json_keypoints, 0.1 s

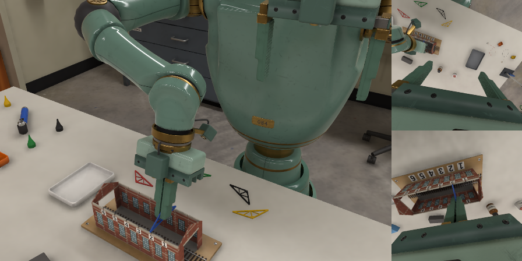R 577 -42 92, 27 -2 -96, 10 100 1, 1. L 543 161 365, 0 0 -100, 0 100 0, 110. Camera 984 230 550, -76 -39 -52, -46 89 0
{"right": {"points": [545.1, -40.1, 207.4, 576.0, -52.7, 91.6, 578.1, -31.5, 91.8]}, "left": {"points": [542.7, 161.0, 485.4, 542.6, 226.0, 365.4, 542.5, 96.0, 365.4]}}

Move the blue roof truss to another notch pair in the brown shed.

{"right": {"points": [545.0, -44.9, 215.5, 575.9, -56.9, 99.8, 577.9, -37.0, 100.0]}, "left": {"points": [542.5, 160.9, 485.5, 542.4, 225.9, 365.5, 542.4, 95.9, 365.5]}}
